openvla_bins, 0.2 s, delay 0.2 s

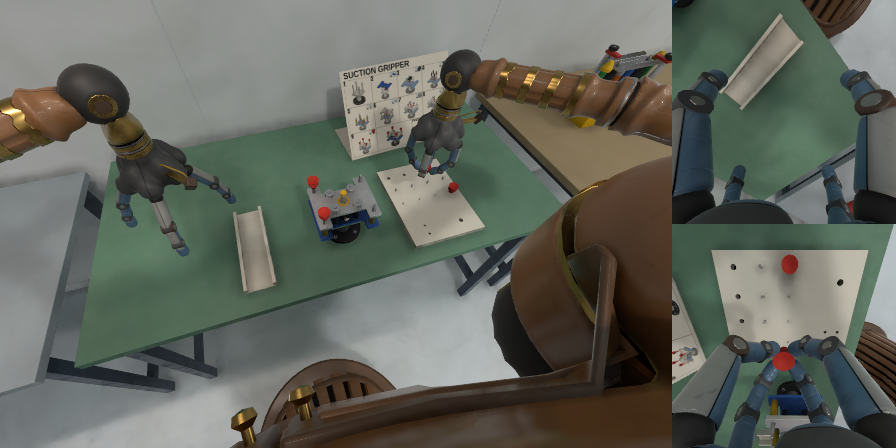R 264 -168 839, 0 55 84, -46 74 -49, 23, tips 0 -22 178, 22 0 177, 0 21 177, -21 0 178. L -355 -34 654, 0 55 83, 30 79 -53, 195, tips 0 110 179, 110 0 179, 0 -110 179, -109 0 179. Camera 770, 0 -55 -83

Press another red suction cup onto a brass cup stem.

96 126 115 128 128 128 11 128 128 128 128 128 128 128 128 128 128 128 128 128 128 128 128 128 128 255 128 128 128 128 128 128 128 128 128 128 128 128
